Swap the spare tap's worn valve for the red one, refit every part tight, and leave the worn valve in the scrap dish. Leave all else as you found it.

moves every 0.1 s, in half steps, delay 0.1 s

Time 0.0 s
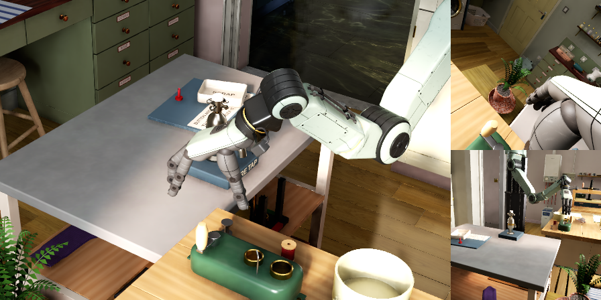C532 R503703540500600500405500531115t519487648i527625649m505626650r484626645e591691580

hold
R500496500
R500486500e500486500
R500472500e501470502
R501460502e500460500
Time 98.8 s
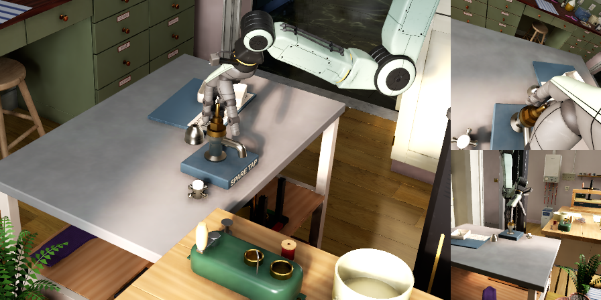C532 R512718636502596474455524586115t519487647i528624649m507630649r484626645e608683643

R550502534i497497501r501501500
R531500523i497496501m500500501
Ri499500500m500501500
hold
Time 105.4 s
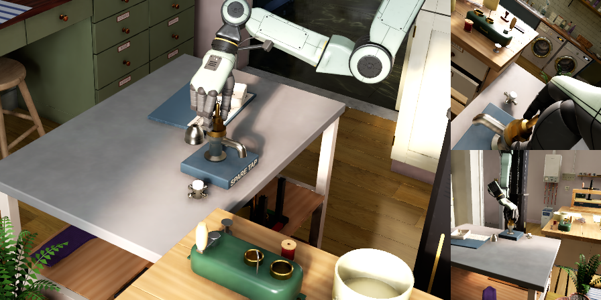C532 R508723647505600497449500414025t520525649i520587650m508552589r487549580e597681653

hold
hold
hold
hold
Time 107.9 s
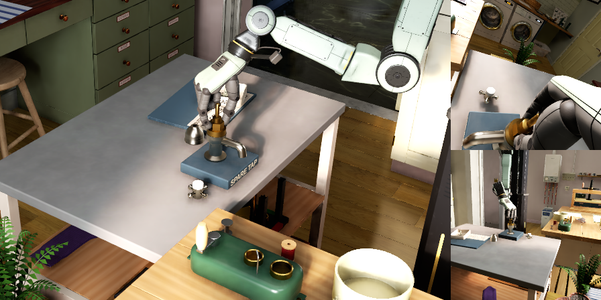C532 R508724647503600494408501461011t519536648i520581649m508552580r487549571e613684648

R497498499501562502500m500501498r500501497
R497498499501558502500
R497498499501558502500m500502499r500501498
R496498500501558502500
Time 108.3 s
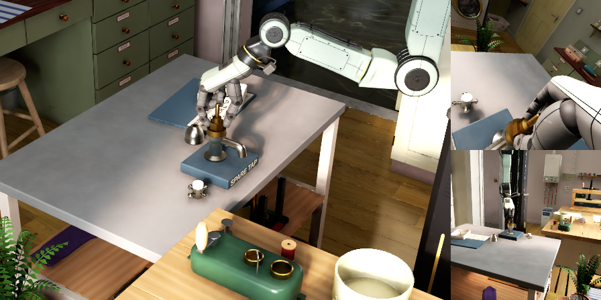C532 R508724647500600494400501507012t519536648i520581649m508553577r487550568e622685646

R496498500501556502500
R496498500500556500500
R496498500500558500500
R497498502500558500500
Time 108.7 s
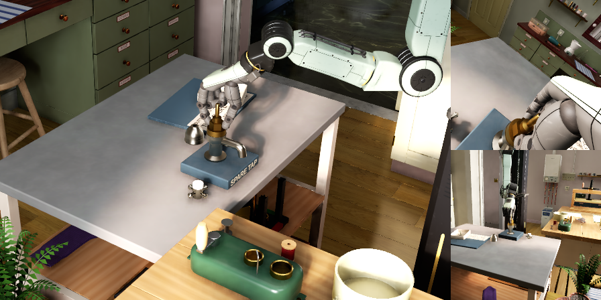C532 R508724646497600494412501548012t518536648i520581649m508554576r487551567e623685646

R497498502502550499500
R497498502502542499500
R498498504500534500500
R499498506500528500500t516552472r499501500
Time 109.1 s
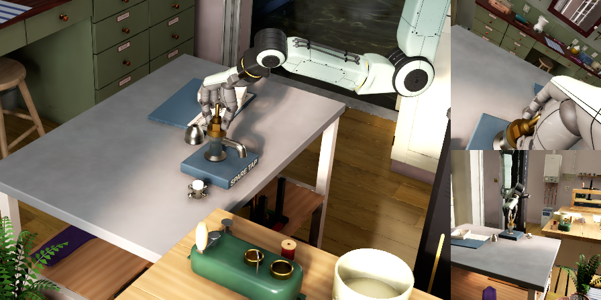C532 R508724646495600495434500575012t513536647i522581649m508554576r487551567e617684645

R500498507502522499500
R499498506502520499500
R499498506502518499500
R500498504502516499500t517553471
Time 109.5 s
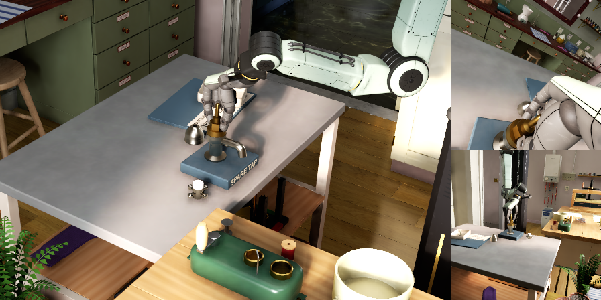C532 R508724646495600496446500584012t513536647i522581649m508554576r486552567e614684644

R502498506500514500500
R500498507500512500500t519552471
R502498506502510499500
R502498506502510499500
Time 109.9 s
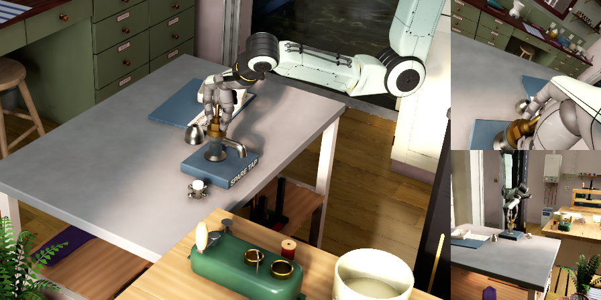C532 R508724646494600497452500588012t512536647i522581649m508554576r486552567e612684643

R500498507502510499500t521553471
R502498506502508499500
hold
R502498506500506500500t523553470i510447471
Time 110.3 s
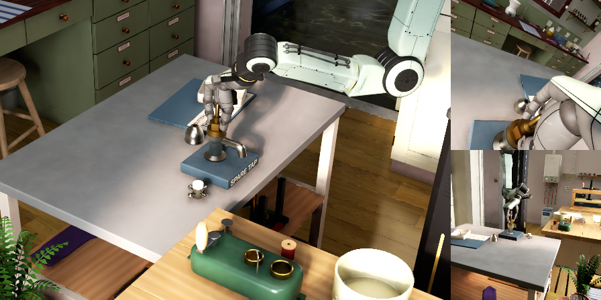C532 R508724646494600497455500589012t512536647i523581649m508554576r486552567e611684643

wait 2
Rt515532488i504468488
Rt501503499i500497499
R500496504500504500500t499500500i499501500
Rt499500500i498502500
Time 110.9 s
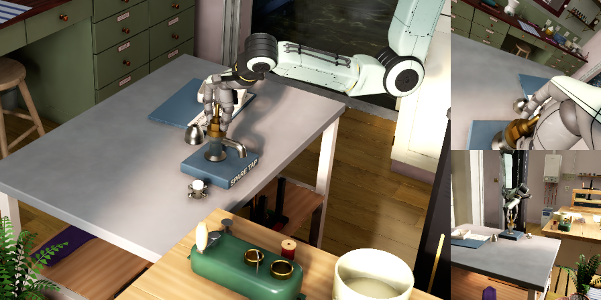C532 R508724646494600497456500590014t512534648i525581649m508554576r486552567e611684643

R499498503502500499500i498501500
Rt501501499i499501500
Rt501498499i499504500
R501496502500498500500t505492500i499509500m500499506r500498505
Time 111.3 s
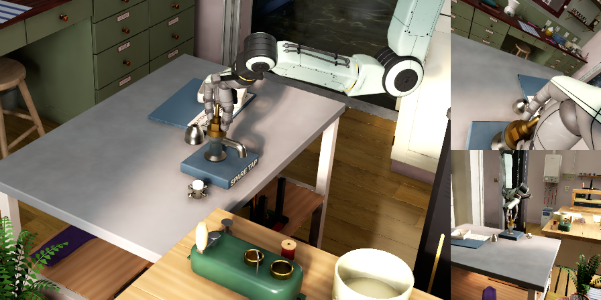C532 R508723647494600498456500590017t511532647i523583649m508554576r486552567e610684643

R500486500500492500500t508485501i498513501m500500507r500499506
R500470500497484499500t506486501i497513500m500500507r501499506
R500452500497476499500t503488501i498512500m500500506r501499506
R501440502500470500500t501491500i499512500m500499506r500499506
